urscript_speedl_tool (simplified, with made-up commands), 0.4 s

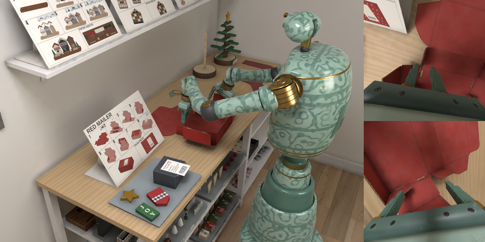R 211 1038 1808, -34 93 13, -77 -35 53, 105. L 23 1034 1633, -11 99 1, 44 4 90, 30. Base. Camera 1143, 0 54 84, 100 -1 0

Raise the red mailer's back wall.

right: speedl(in_tool([0.000, 0.000, 0.000, 0.00, 0.00, 0.00]), a=5)
right: rq_move(12)
left: speedl(in_tool([0.025, 0.004, 0.082, 0.01, -0.41, -0.01]), a=5)
left: rq_move(194)
set_base([0.000, 0.000, 0.000])
